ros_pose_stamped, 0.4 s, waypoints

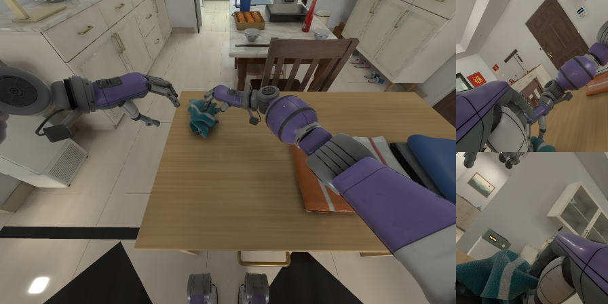R 668 71 818, 21 63 -74, 23 71 67, 8, tips 15 34 124, 21 57 125, 4 58 125, -13 58 122. L 495 160 947, 29 -41 -87, -49 71 -50, 56, tips 15 -11 124, 21 -82 125, 4 -82 125, -13 -83 122. Base. Head 0 54. Camera 182 0 1214, 58 0 -81, 0 -100 0
right_pose: {position: {x: 0.6678, y: 0.0706, z: 0.8180}, orientation: {x: 0.147, y: 0.922, z: 0.354, w: 0.060}}
right_gripper: {position: 0.0084}
right_thumb: {thumb_x: 0.0148, thumb_y: 0.0341, thumb_z: 0.1244}
right_index: {index_x: 0.0206, index_y: 0.0571, index_z: 0.1253}
right_middle: {middle_x: 0.0044, middle_y: 0.0578, middle_z: 0.1250}
right_ring: {ring_x: -0.0127, ring_y: 0.0579, ring_z: 0.1221}
left_pose: {position: {x: 0.4954, y: 0.1595, z: 0.9474}, orientation: {x: -0.288, y: 0.922, z: -0.247, w: 0.078}}
left_gripper: {position: 0.0559}
left_thumb: {thumb_x: 0.0149, thumb_y: -0.0114, thumb_z: 0.1241}
left_index: {index_x: 0.0212, index_y: -0.0823, index_z: 0.1251}
left_middle: {middle_x: 0.0038, middle_y: -0.0824, middle_z: 0.1250}
left_ring: {ring_x: -0.0127, ring_y: -0.0830, ring_z: 0.1216}
base: {forward: 0.0000, left: 0.0000, turn_left: 0.000}
head: {pan: 0.000, tilt: 0.951}

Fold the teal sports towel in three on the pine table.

right_pose: {position: {x: 0.6668, y: 0.0686, z: 0.8170}, orientation: {x: 0.147, y: 0.922, z: 0.354, w: 0.060}}
right_gripper: {position: 0.0005}
right_thumb: {thumb_x: 0.0148, thumb_y: 0.0421, thumb_z: 0.1249}
right_index: {index_x: 0.0207, index_y: 0.0481, index_z: 0.1250}
right_middle: {middle_x: 0.0044, middle_y: 0.0504, middle_z: 0.1255}
right_ring: {ring_x: -0.0128, ring_y: 0.0492, ring_z: 0.1214}
left_gripper: {position: 0.0562}
left_thumb: {thumb_x: 0.0150, thumb_y: -0.0114, thumb_z: 0.1241}
left_index: {index_x: 0.0211, index_y: -0.0820, index_z: 0.1251}
left_middle: {middle_x: 0.0038, middle_y: -0.0824, middle_z: 0.1251}
left_ring: {ring_x: -0.0126, ring_y: -0.0826, ring_z: 0.1216}
base: {forward: -0.0002, left: -0.0002, turn_left: 0.000}
